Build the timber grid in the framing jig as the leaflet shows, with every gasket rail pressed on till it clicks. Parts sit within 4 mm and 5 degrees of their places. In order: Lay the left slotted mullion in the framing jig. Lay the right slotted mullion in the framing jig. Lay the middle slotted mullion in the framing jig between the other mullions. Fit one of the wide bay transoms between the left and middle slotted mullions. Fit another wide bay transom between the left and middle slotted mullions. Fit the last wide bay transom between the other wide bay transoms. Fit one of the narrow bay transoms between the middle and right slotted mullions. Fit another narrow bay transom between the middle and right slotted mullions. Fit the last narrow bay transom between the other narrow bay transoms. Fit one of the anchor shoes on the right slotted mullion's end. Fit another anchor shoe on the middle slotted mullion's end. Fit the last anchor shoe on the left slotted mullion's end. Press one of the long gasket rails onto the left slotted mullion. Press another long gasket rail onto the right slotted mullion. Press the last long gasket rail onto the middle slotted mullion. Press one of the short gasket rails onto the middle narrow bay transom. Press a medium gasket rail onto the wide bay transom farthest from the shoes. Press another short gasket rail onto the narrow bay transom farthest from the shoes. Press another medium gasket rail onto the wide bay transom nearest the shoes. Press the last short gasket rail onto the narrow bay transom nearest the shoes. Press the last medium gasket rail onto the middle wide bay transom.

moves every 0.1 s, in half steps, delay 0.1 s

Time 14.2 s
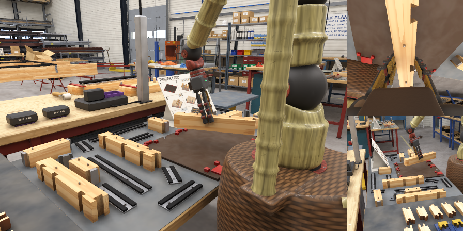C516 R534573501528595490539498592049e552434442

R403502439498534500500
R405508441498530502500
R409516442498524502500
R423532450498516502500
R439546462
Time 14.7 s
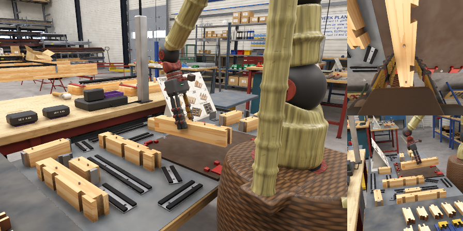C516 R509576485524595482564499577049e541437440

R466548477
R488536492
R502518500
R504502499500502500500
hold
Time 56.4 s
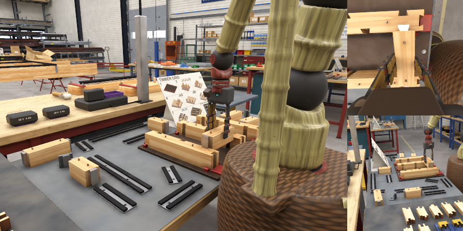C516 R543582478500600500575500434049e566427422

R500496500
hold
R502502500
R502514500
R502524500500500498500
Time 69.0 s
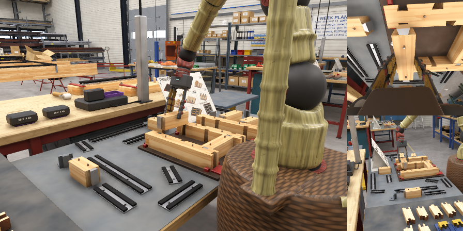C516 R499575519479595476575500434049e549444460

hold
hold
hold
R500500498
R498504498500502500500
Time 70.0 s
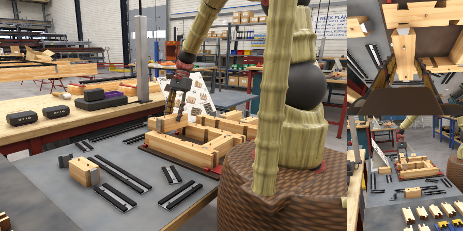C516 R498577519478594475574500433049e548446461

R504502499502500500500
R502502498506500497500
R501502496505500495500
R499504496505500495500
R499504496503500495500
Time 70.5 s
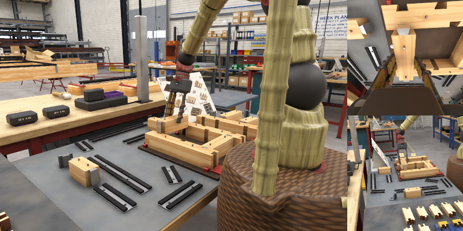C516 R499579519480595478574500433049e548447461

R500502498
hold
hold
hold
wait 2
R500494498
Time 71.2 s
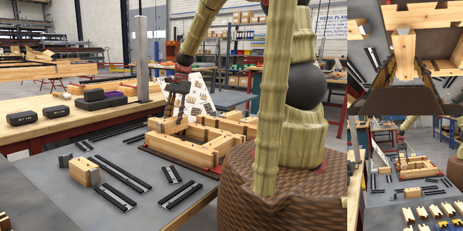C516 R498581519482596479574500433049e547447460

hold
hold
hold
R502508498502500502500
R502522498
R502532498
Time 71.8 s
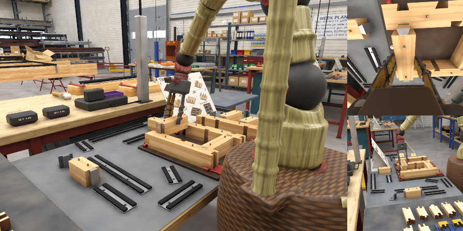C516 R498581519481596480574500433049e547447460

R502532500
R502530500
R502524500
R502518498
R502514498500500500514
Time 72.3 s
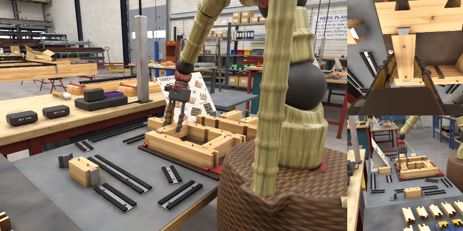C516 R498590519481596480574501433049e545451464

hold
hold
hold
hold
hold
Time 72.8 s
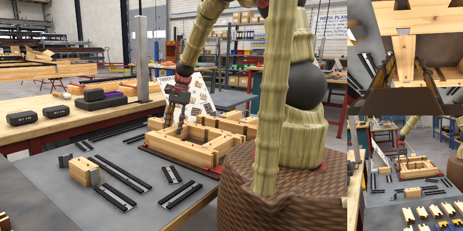C516 R498593519481596480574500433058e545453465

hold
hold
R502480498
R502458500500500500505
R509432507
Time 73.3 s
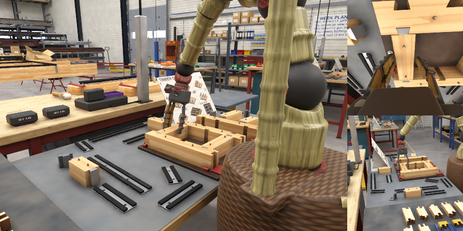C516 R498590519481596480574501433063e545452464

R521422517
R543432539502500500500
R566456558504502497500
R579478570505502495500
R581488574505502493500
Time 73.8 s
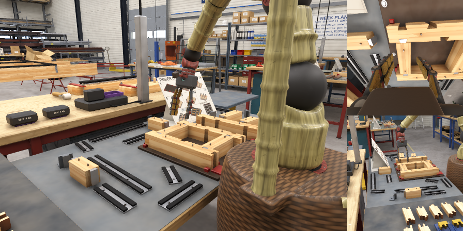C516 R509575528482597482574501432068e551445462

R581494572507502493500
R581496570507504493500
R581496570507504493500
R581498570507502491500
R581498572509502490500
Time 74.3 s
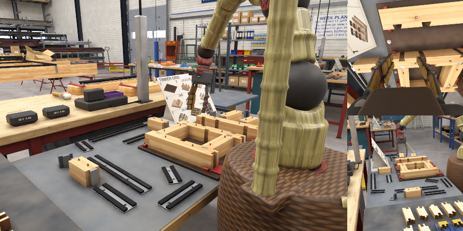C516 R530575547487598487572501431068e559449469

R579498572509502492500
R579498570507502493500
R581498570507502493500
R579498570509504492500
R581498570509504492500
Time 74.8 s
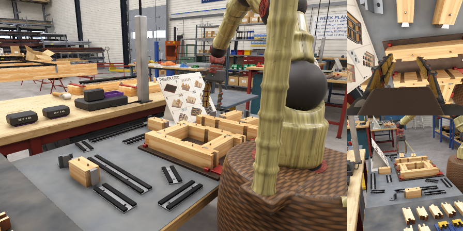C516 R551575567493599493571500429068e566455479

R579498570509504492500
R579500570507502491500
R579504570507502493500
R576510568507502493500
R569518560
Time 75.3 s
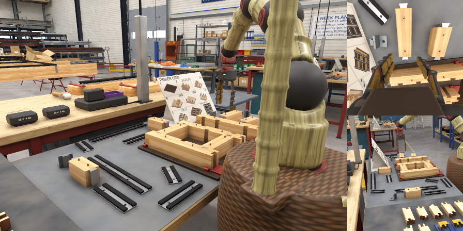C516 R572576586498600498569500427068e574465489

R557528549
R533532529504500497500
R512530508
R497516496
hold
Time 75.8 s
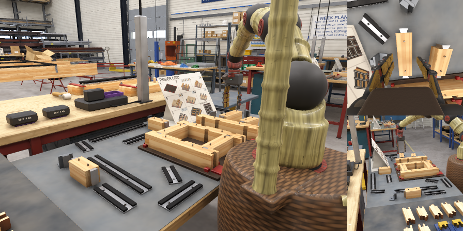C516 R582583595500600500568500427068e579476496

hold
hold
hold
hold
R497494496
hold
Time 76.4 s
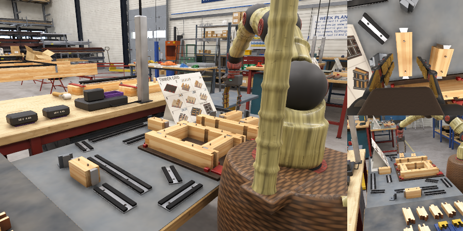C516 R582584595501600500568500427068e579476496

hold
R499496496
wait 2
R499512496
R497530496
R497544496
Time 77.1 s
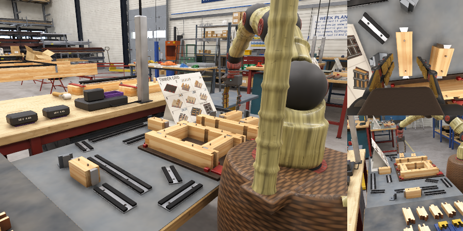C516 R581584595501600501568500427068e579476496

R500546498500500500500
R501538496
R499526496
R499510496
hold
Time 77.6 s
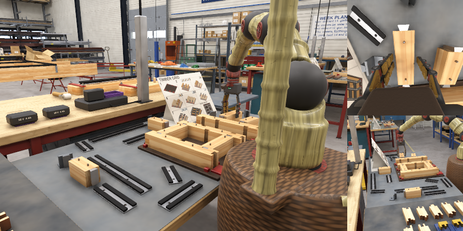C516 R581596595501600500568500427068e579482499

hold
R500496498500500500469
hold
hold
hold
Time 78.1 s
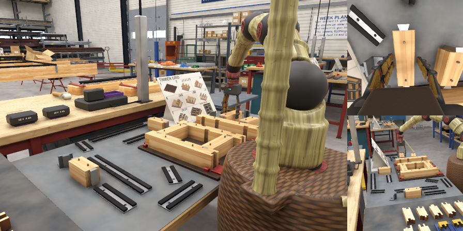C516 R581597595501600500568500427068e579483499

hold
hold
hold
hold
hold
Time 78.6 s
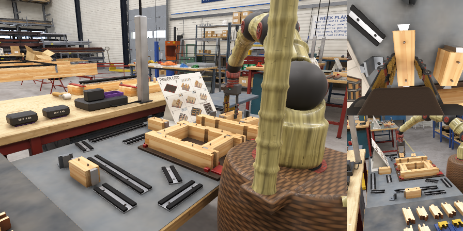C516 R581596595501600500568500427049e579483499

hold
hold
hold
R499474496
R499450494
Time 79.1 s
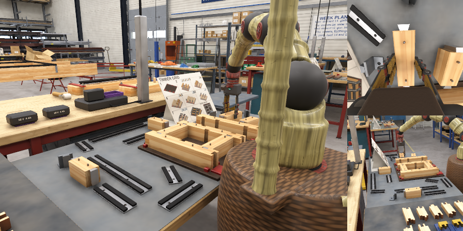C516 R581596595501600500568499427049e579483499

R494416491
R488398478
R477394461500498500500
R466406441500498500500
R455430422500498498500
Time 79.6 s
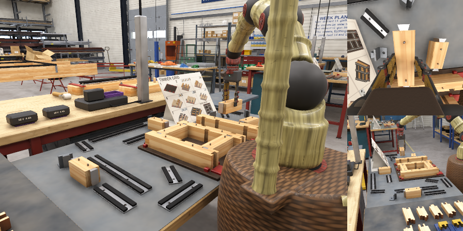C516 R578575589500600501569500428049e578469492

R447448412500496498500
R441470402
R439482401500498500500
R441492400500498500500
R441494400500496500500
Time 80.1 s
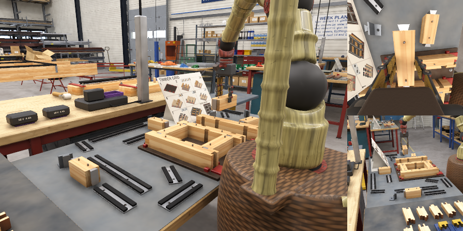C516 R564567566502600503571501429049e571449473

R441496398
R441494398498498498500
R441494400500498498500
R439494401500496500500
R441494400
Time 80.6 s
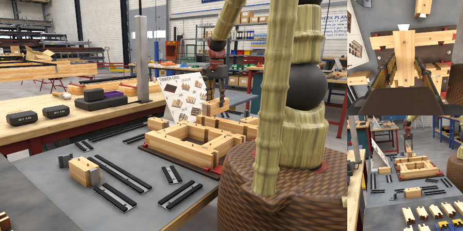C516 R548567540503600504572500431049e565438455

R441496400498498500500
R441496400500498500500
R441498400500496500500
R441498400
R441504402498498500500
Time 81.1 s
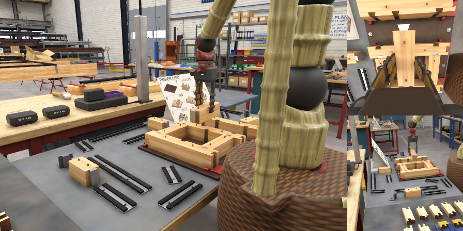C516 R532567514504600505574501433049e561431438

R446516410
R455526424498498500500
R474532452
R491530481
R502518498
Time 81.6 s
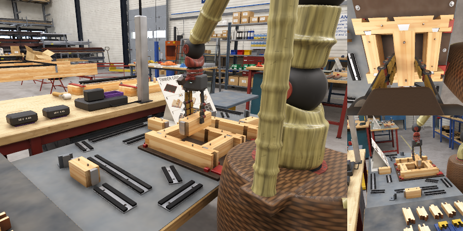C516 R521573495504600504575500434049e558430429

R502504502
hold
hold
hold
hold
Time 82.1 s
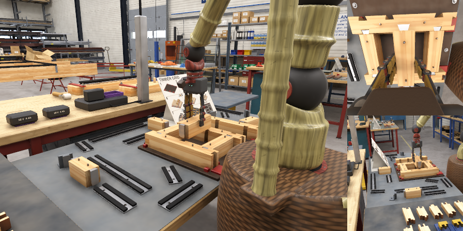C516 R521575496504600504575500434049e557431431

R504496501
hold
R504496501
hold
hold
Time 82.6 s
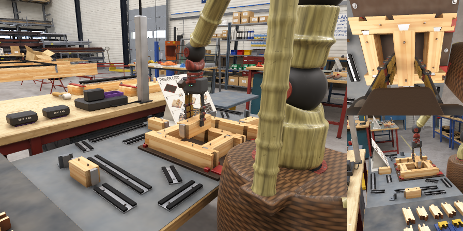C516 R521576496504600504575500434049e557431431

hold
R504500497
R504504497
R504508499
R502508500502500500500
R500506500
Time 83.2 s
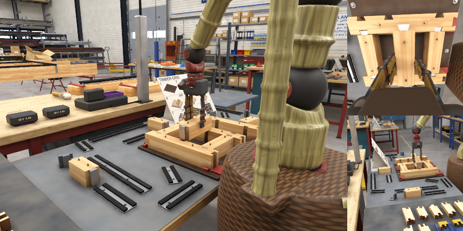C516 R522577496504600504575500434049e556432432

R499506496
R499504496
R499502496498500502500
R502502498497500505500
R504502501495500505500
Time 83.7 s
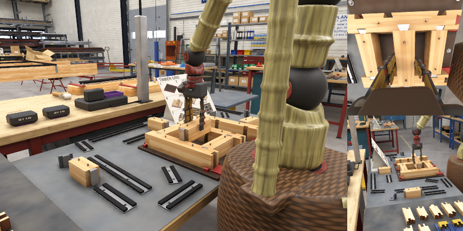C516 R521580495503600504575500434049e555433433

R505504503495500505500
R505504503
R504502499498500502500
hold
hold
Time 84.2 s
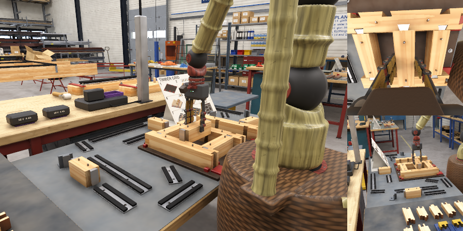C516 R522582496500600500575500434049e556434436

R502510498
R502524498
R502532498
R502530500
R502530500500502500500
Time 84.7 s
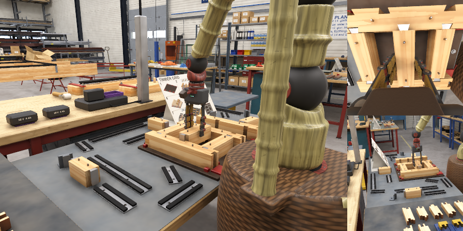C516 R522588496500600500575500434049e554436439

R504526497
R502520498
R502514498500500502514
Re500520498
R504502499500500500500
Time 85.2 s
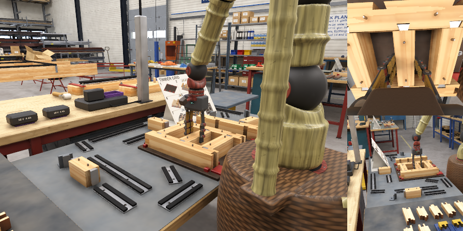C516 R522594496500600500575500433049e552439443

hold
hold
hold
hold
hold
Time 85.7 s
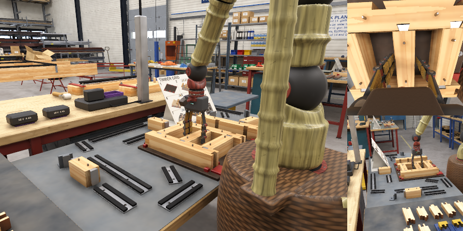C516 R522594496500600500575500433063e552440443

hold
R500476500e508496488
R500452498500500500505e514484475
R492426491e518470461
R479416485500496500500e515468455
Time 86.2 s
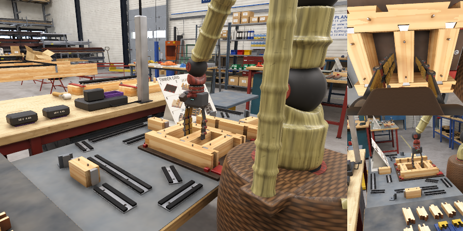C516 R522588496500600500575500433063e554438439

R452430469498486500500
R428456455498474500500
R419476453498466500500
R423486454500462500500
R427492453498460500500
